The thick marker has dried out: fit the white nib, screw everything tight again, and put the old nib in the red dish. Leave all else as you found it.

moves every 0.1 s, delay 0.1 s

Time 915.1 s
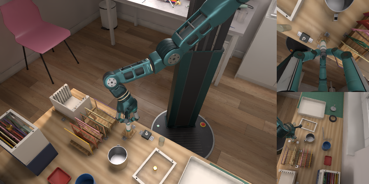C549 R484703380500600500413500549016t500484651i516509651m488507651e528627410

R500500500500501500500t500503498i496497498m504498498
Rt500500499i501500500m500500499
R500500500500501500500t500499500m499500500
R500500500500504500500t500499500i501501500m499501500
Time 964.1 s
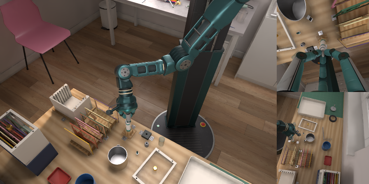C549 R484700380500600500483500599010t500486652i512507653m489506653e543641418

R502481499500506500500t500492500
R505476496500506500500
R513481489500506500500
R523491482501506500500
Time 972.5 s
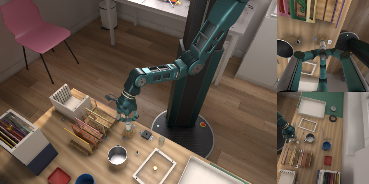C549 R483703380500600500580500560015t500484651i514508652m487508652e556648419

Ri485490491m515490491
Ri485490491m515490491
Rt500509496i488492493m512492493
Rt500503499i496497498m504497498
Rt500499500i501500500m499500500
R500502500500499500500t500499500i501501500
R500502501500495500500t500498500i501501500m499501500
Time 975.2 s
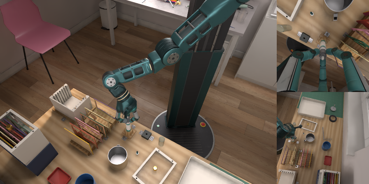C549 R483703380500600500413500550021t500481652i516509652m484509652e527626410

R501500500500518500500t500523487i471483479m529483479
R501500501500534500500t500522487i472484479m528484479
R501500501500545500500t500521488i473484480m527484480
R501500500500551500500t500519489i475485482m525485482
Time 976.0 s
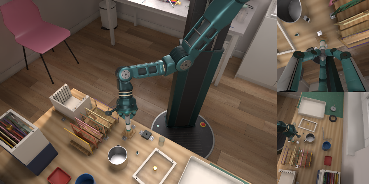C549 R483703380501600501500499600015t500484651i514508651m486508651e545643418

R501500500500554501500
R500499499500551501500
R500499499500532501500
hold
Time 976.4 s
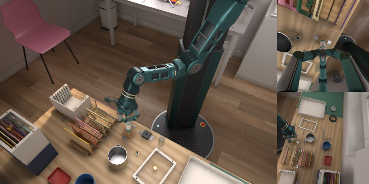C549 R484703380501600500572499570015t500484651i514508651m486508651e556648419

R499500500501502501500
hold
hold
R501500500500499500500t500516492i479488486m521488486
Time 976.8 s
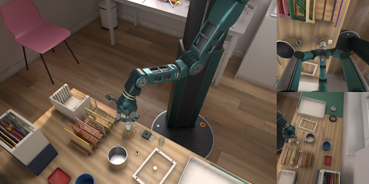C549 R483703380500600500579500562015t500484651i514508651m486508651e557648419

Rt500506497i492496496m508496496
R500500501500498500500t500499500i501500500m499500500
R500500501500495500500t500499500
R500500501500482500500t500498500i501501500m499501500
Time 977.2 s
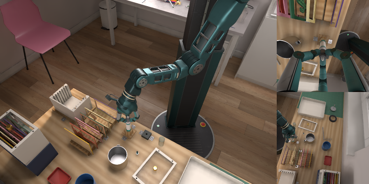C549 R484703380500600500578500563017t500483651i514508651m486508651e557648419

R500499500500467500500t500498500i501501500m499501500
R500499500500455500500
R500500500500448499500t500499499
R499500500500445500500
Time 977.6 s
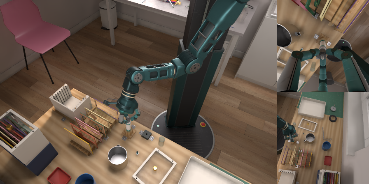C549 R484703380500600500543500590022t500480651i516509652m484509652e553647419

R499499500500445500500
R499499500500445500500t500500501i502501500m498501500
R499499500500445499500
R500500500500446499500t500499501m498501500
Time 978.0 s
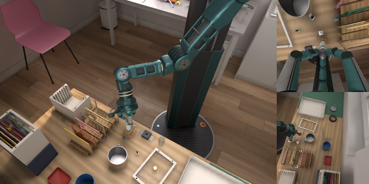C549 R484703380499600501463499593022t500480650i517510652m483510652e540639417

R500499500500449500500i502501500m498501500
R500499500500468500500t500498501m498501501
R500499499500489499500t500498501i502501501
hold
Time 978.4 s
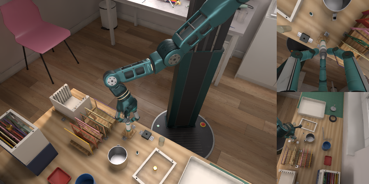C549 R484703380499600500413500549027t500479652i519511652m481511652e529628411

R501499500500500500500
Rt500499500
hold
R500501500t500503500i497498500m503498500
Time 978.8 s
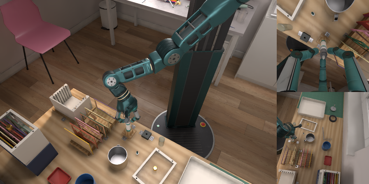C549 R484702380500600500412500548029t500477652i520512653m480511653e528627411

R500501500500501500500t500505500i495497500m505497500
hold
R500500500500502500500i498499500m502499500
Rt500506497i491495495m509495495
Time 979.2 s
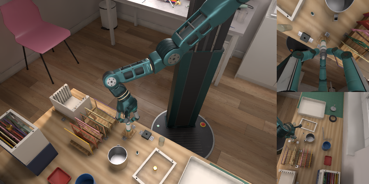C549 R484703380500600500413500548022t500481652i517510653m484509653e528627411

R500500500500501500500t500513493i482489489m518490489
R500500500500504500500t500515492i479488487m521488487
R500500500500518500500t500517491i476486485m524486485
R500500501500533500500t500520489i473485481m527484481
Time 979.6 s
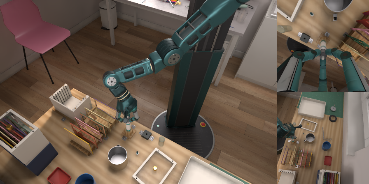C549 R484703380500600500414500552016t500484651i515508651m486508651e528628411

R500500501500545500500
R501500500500552500500
R501500500500554500500t500519489m526485481
R501500500500554500500i475485482m525485482
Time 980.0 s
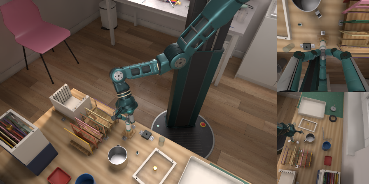C549 R483703380500600500461500592015t500485651i514508651m486508651e539638416

R501500500500555501500
R500500500500555501500
R500501500500554500500
R500501500501551500500
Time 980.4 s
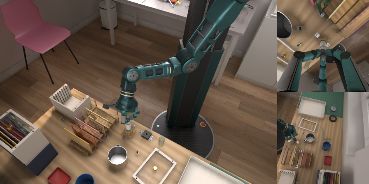C549 R484703380501600500540500592015t500485651i514508651m486508651e552646419

R500500500501532501500
hold
R500500500500502501500
hold
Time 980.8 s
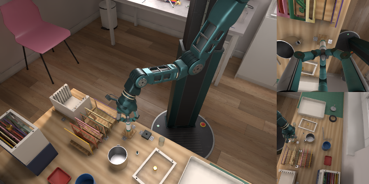C549 R484703380500600500578500562015t500485651i514508651m486508651e557648419

hold
R501500500501499500500t500514492i480489487m520488487
Rt500505498i493496497m507496497
R500500500500499500500t500499500i501500500m499500500
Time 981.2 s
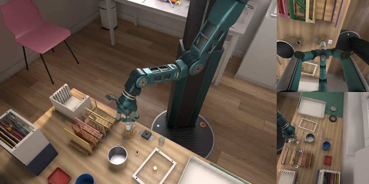C549 R484703380500600500578500562015t500485651i514508651m486508651e557648419

R500500500500496500500t500499500
R500500501500482500500t500498500i501501500m499501500
R500500501500466499500t500498500i501501500m499501500
R500500501500454499500m498501499
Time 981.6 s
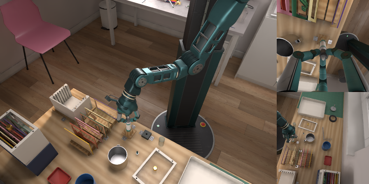C549 R484703380500600500570500571020t500482651i516509652m484509652e556648419

R499500500500448500500t500499499i501501499
R499499499500446500500
R499499499500445500500t500499500i502501500m498501500
R499500500499445500500t500498501i502501501m498501501
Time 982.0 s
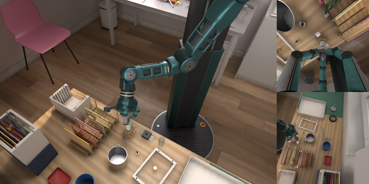C549 R484703380500600501504499600023t500481650i517510651m483510651e547643419

R499500501499445500500t500497502i502501501
R500499500500445500500
R500499499500449499500t500498501m499501501
R500499499500468499500
